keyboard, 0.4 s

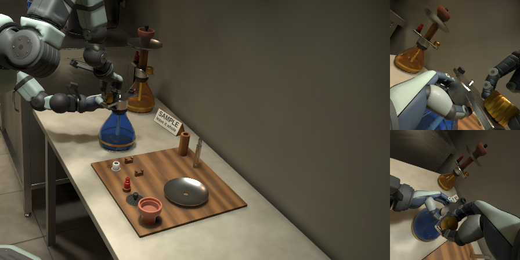R -196 628 1344, 0 100 1, 48 -1 88, 22, tips 14 22 104, 20 58 105, 5 55 105, -8 36 47. L -169 678 1399, 92 -1 -40, -40 1 -92, 50, tips 13 -7 105, 19 -70 105, 4 -70 105, -9 -68 102. Base. Camera 834, 7 46 88, 99 -15 0

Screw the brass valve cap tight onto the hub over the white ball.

R> e32 x15 thumb 0 -1 0 L> x15
